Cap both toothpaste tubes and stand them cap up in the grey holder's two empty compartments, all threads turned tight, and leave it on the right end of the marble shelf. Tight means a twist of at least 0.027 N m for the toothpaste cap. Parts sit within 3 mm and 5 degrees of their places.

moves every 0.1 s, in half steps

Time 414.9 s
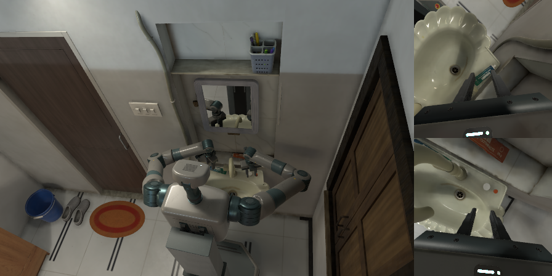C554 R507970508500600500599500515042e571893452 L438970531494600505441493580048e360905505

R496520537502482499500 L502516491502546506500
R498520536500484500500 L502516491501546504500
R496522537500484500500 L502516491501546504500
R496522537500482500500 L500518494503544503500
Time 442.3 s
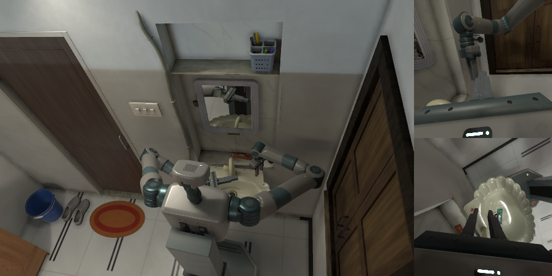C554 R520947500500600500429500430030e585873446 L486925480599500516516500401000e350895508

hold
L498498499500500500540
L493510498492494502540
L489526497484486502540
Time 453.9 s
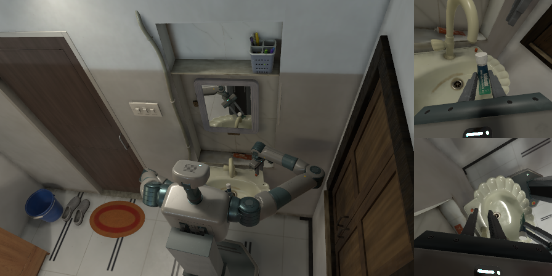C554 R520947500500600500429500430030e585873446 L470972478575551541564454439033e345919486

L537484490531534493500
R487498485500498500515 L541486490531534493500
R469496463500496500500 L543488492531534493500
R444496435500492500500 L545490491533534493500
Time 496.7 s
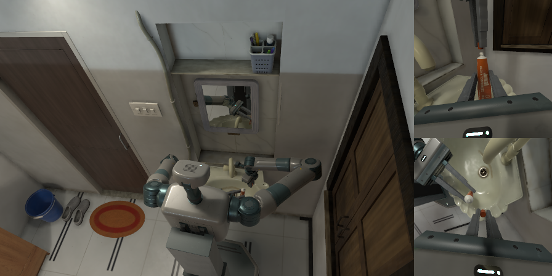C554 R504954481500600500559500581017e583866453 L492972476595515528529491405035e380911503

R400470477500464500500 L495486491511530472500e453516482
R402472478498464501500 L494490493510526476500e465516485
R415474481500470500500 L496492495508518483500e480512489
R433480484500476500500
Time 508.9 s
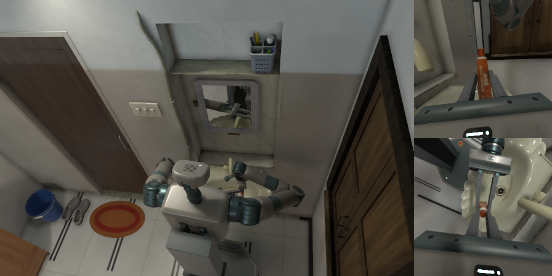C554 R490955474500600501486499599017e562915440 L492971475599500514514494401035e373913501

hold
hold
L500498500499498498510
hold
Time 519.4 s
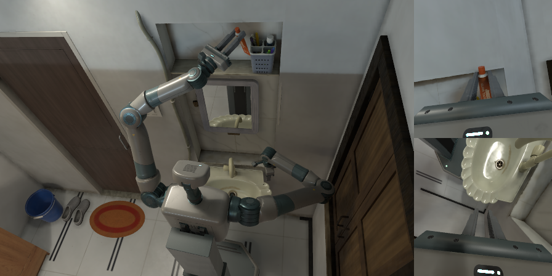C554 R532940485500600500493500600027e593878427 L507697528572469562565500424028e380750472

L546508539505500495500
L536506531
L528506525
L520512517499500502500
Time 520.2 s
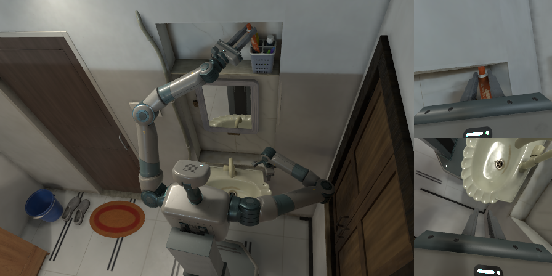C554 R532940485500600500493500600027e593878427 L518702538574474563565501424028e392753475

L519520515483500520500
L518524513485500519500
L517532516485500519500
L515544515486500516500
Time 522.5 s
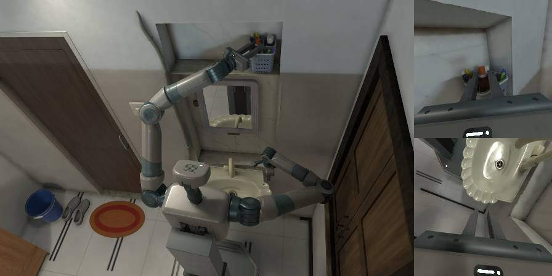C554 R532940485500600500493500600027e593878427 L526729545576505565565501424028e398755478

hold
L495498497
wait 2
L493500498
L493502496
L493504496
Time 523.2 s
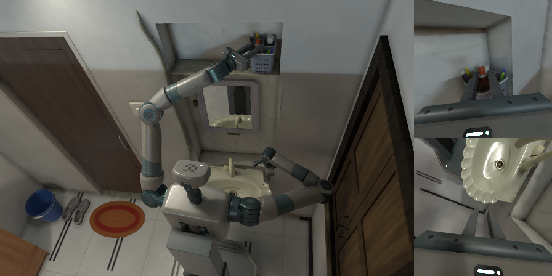C554 R532940485500600500493500600027e593878427 L526730545576505565565501424028e397755478

L495506495
hold
L495504497
Le504502501
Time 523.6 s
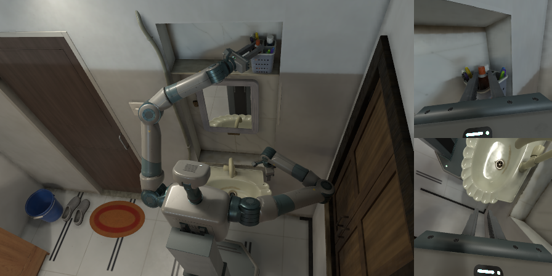C554 R532940485500600500493500600027e593878427 L526731545576504565565501424028e397755478

L495502497500500500511
hold
hold
hold
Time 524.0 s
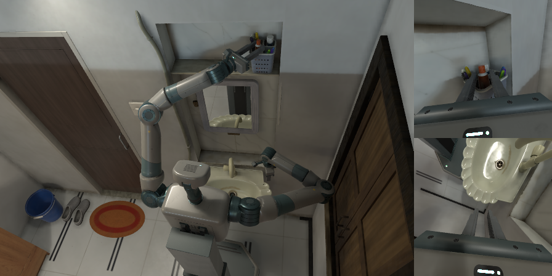C554 R532940485500600500493500600027e593878427 L526731545576504565565501424039e397755477

hold
hold
hold
L479494483
L462490469
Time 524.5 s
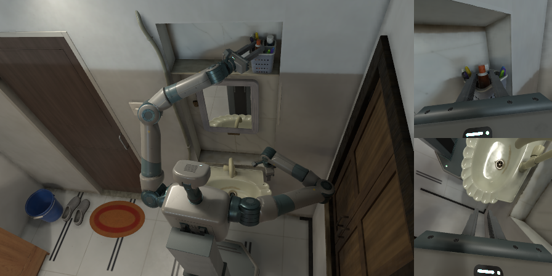C554 R532940485500600500493500600027e593878427 L525731544576505565565501424039e396754477

L443486454
L430484443e433478476
L421486433e422478468
L415490429e415480464
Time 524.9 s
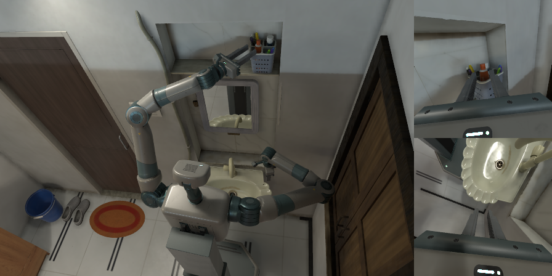C554 R532940485500600500493500600027e593878427 L514729535576504565565501424039e385751473

L412496425e411492480
L413496427e413504494
L424496437e424514509
L437496447e442516516
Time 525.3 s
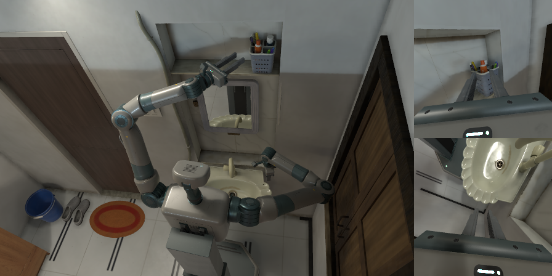C554 R532940485500600500493500600027e593878427 L501728523576504565565501424039e370750470

L460498468e467514516
hold
hold
L498498494
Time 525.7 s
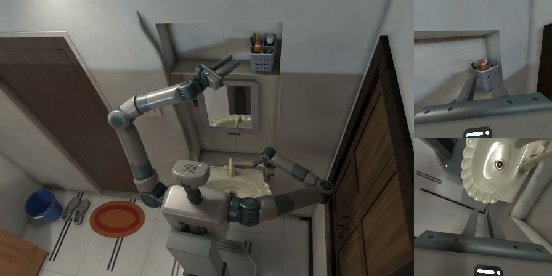C554 R532940485500600500493500600027e593878427 L497728521576504565565501424039e365751471

hold
hold
hold
hold
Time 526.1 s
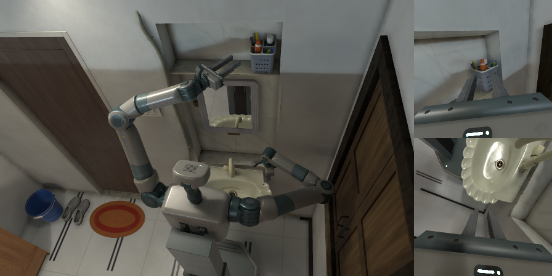C554 R532940485500600500493500600027e594878427 L497728520576505565565501424039e365751471

L493498498
hold
hold
hold
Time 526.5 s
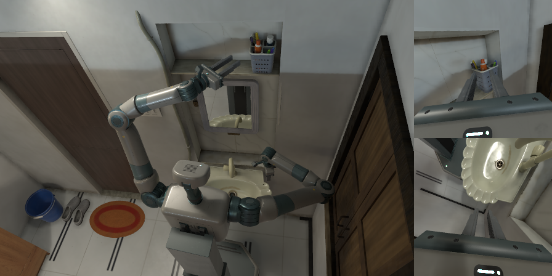C554 R532940485500600500493500600027e593878427 L497728520576505565565501424039e365751471

hold
hold
hold
hold
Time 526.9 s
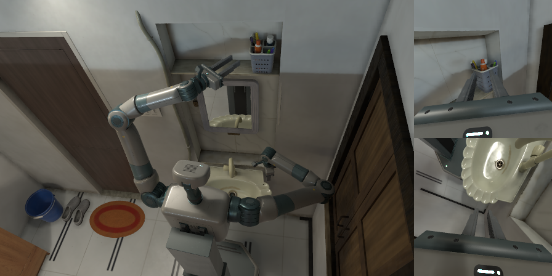C554 R532940485500600500493500600027e593878427 L497728520576505565565501424039e365751471

done
